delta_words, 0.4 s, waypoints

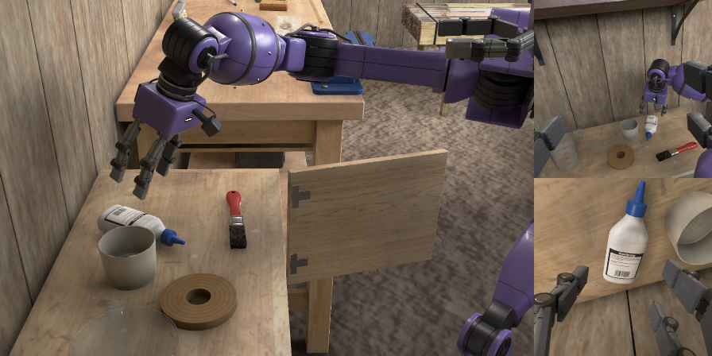R -210 493 927, -37 93 4, -48 -15 -86, 81. L 213 185 725, -98 7 19, 19 -10 98, 128. Camera 1423, 0 48 88, 100 0 0

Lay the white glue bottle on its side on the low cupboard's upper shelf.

R left 38 down 95 away 4 tipaway 0 L left 1
